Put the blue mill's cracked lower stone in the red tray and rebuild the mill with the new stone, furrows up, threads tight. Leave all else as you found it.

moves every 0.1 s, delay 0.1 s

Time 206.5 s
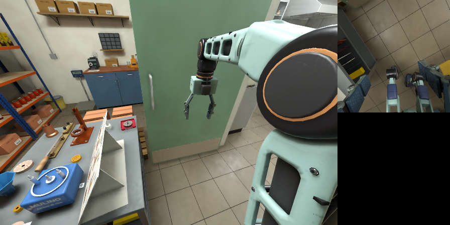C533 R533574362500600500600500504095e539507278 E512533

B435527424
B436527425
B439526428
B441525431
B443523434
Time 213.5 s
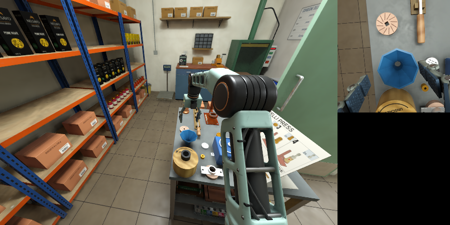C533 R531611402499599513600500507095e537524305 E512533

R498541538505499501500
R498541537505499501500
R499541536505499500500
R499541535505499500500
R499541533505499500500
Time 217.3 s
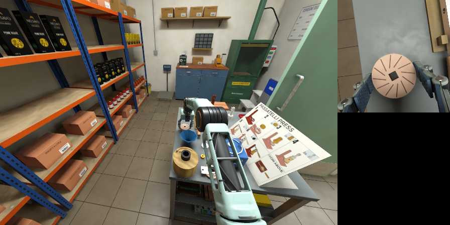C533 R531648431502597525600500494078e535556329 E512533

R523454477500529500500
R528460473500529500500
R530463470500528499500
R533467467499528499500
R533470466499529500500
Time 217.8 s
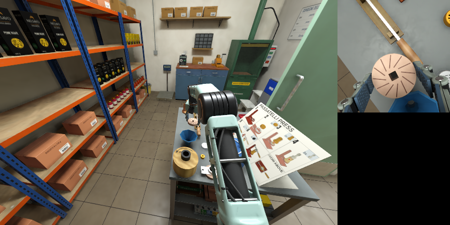C533 R544625419514597522583500445078e532537318 E512533

R535474465500529500500
R536476463500529499500
R536479462499528499500
R537482462499528500500
R538485462499529500500
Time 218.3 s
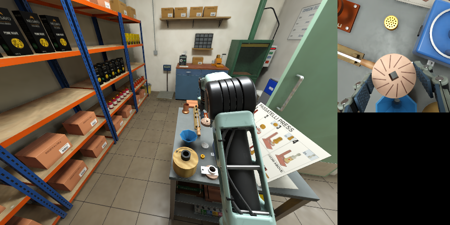C533 R563611400523597512543500410078e532526307 E512533

R539488461499529499500
R538492461500528499500
R537497462500528499500
R534507464499527500500
R529516470499525500500
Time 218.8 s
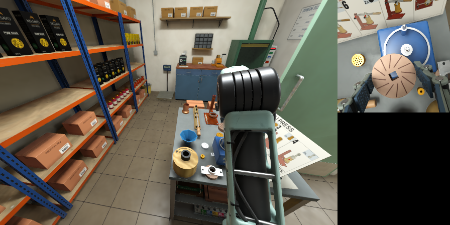C533 R584606379526597498490501400078e535520301 E512533

R517520482500516499500
R506518493500507499500
R500510499
R499503500
R499499500500500500500
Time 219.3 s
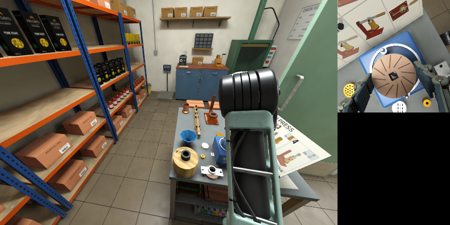C533 R593615370524597491465500406078e537522303 E512533

hold
R500500500
R501505499500501500500
R502510498
R501514499
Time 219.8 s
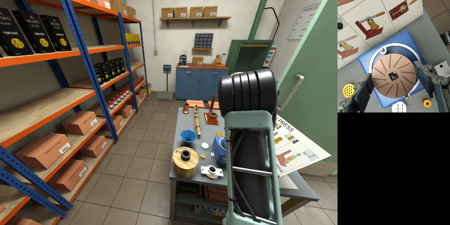C533 R593616370524597491465500406078e537522303 E512533

R500514500
R500512500
R500510499
R499509499
R499509500
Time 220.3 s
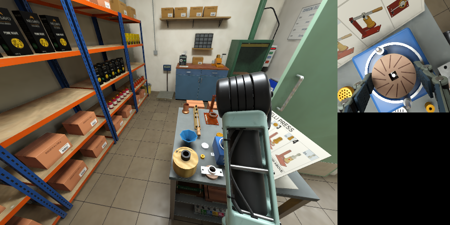C533 R593624370524597491464500407078e537524305 E512533

R499509500
R500508500
R500504500
hold
hold
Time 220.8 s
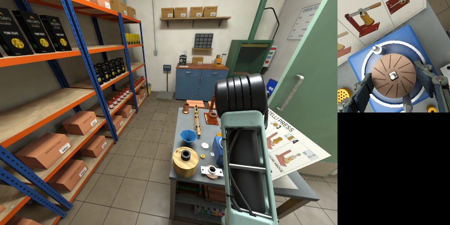C533 R593628370524597491464500407078e537525307 E512533

hold
R500501500500500500513
hold
hold
hold
hold
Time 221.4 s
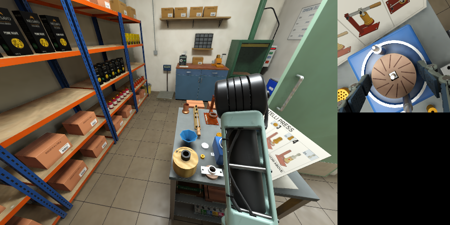C533 R593628370524597491464500407091e537525307 E512533

hold
R500488500500497501500
R500475500500491501500
R499464500500475502500
R495460501500459504460
R484463500500451505460
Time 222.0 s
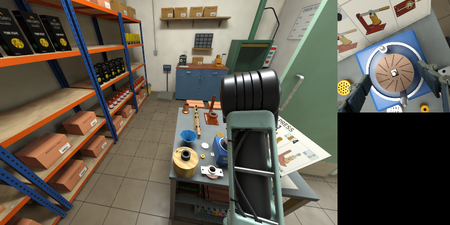C533 R593619370524597495482500402091e538520301 E512533

R472472499499450504460
R461486499498450504465
R458498498498450504500
R458509498497449504500
R459517497496450503500
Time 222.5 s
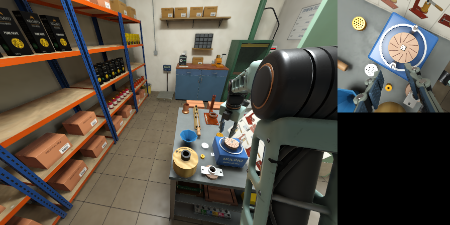C533 R577607369513598512568500427043e542510283 E512533

R463525498496450502500
R468530498496450502500
R474536497495450501500
R479539498495449500500
R484541498496449500500
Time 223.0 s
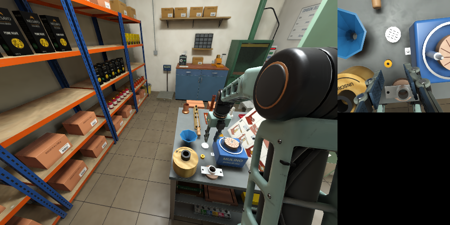C533 R559621368500600509599499512043e544511285 E512533

R489542499497450499500
R494543499497450498500
R497541499498452498500
R499532500499463498500
R500522499500474498500
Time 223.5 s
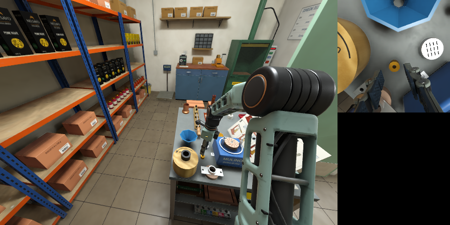C533 R553644367498600501549500587043e550520298 E512533

R500511500500486499500
R500503500
R500500500
hold
R501501500
R501505499
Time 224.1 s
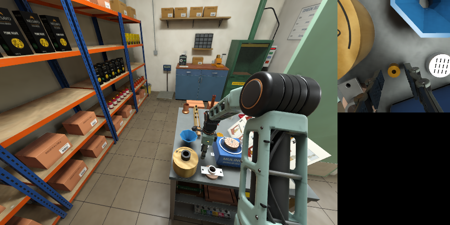C533 R553650367500600500526500597043e551522302 E512533

R502510499
R501512499
R500511500
R500509500
R500507500
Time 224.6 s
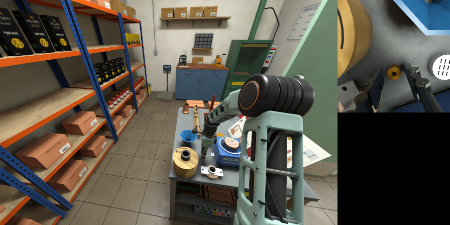C533 R554655367500600500526500596043e552524304 E512533

R500504500
hold
hold
R500500500500500500460
R500500500500500500460
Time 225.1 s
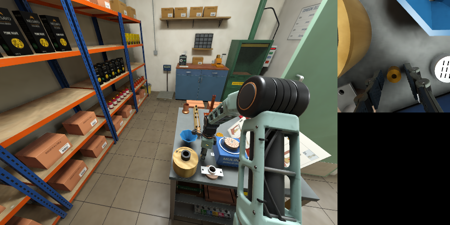C533 R554657367500600500526500596043e552525305 E512533

R500500500500500500460
hold
hold
hold
hold
